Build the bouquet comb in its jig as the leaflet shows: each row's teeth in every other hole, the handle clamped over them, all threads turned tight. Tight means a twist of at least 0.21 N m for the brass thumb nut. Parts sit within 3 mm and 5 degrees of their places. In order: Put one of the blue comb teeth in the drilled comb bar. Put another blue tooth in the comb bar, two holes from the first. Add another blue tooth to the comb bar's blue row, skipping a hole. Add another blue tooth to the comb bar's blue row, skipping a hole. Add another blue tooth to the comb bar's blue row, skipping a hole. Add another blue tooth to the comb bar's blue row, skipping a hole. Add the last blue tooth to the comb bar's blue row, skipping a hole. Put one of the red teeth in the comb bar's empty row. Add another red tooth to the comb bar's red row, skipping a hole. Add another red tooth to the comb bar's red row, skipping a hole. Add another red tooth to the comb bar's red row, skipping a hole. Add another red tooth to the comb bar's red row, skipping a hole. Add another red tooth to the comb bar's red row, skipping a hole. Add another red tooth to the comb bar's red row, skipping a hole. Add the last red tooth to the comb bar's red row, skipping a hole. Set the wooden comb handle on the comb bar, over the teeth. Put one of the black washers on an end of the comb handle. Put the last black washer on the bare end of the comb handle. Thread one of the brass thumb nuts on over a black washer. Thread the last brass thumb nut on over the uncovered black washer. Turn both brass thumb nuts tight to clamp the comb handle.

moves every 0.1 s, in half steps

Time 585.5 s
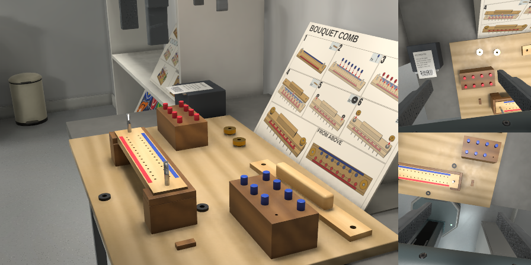C521 R481532411500600500537500407128e460481331 L505538540500600500537500407128e422486552

R498498502 L496498501
R507512506 L482506498
R520532512500500500460 L460518493500500500460
R540562523500500500460 L429534487500500500460
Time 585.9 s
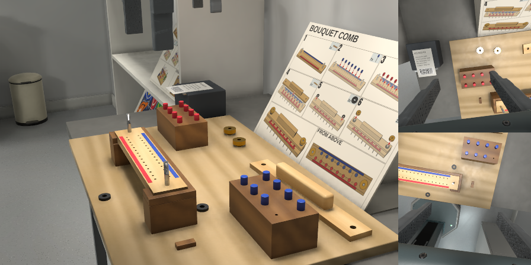C521 R483535412500600500537500407126e461481331 L502540539500600500537500407088e420486554

R558588533500502500460e545528530 L400548480500500500460
R571608540500502500460e553534538 L380558476498502500460
R577618541500502498460e556540543 L369566472498502500482
R579622540500500498460e560546546 L365568471e415502572
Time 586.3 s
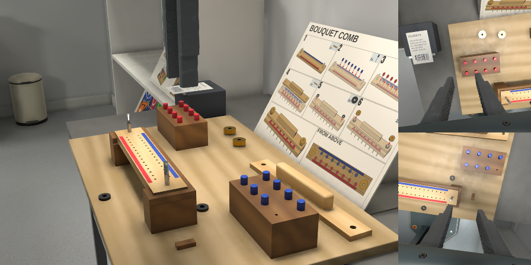C521 R494552419499600500536500407034e468486336 L484549535501600501536500407042e407484567

R579624540500500498477e559548550 L363568470e419504564
R577626539e558552552 L363568470e424508557
R575626539e558554555 L361568470e429514554
R572630538500502498500e556558555 L363568470e434516549
